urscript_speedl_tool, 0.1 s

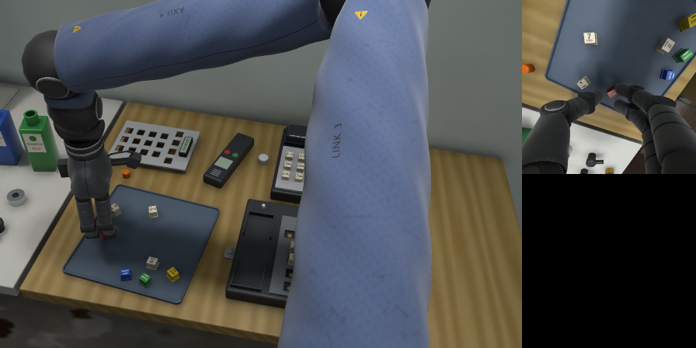R -252 758 614, 0 100 0, 16 0 -99, 17, tips 0 -21 177, 15 19 178, -15 19 178. Base. Camera 806, 4 71 70, 100 -6 0

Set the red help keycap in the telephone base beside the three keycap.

speedl(in_tool([0.004, 0.001, 0.057, -0.02, 0.01, 0.03]), a=5)
rq_move(226)
set_thumb([0.000, 0.000, 0.000])
set_index([0.000, 0.000, 0.000])
set_middle([0.000, 0.000, 0.000])
set_base([0.000, 0.000, 0.00])
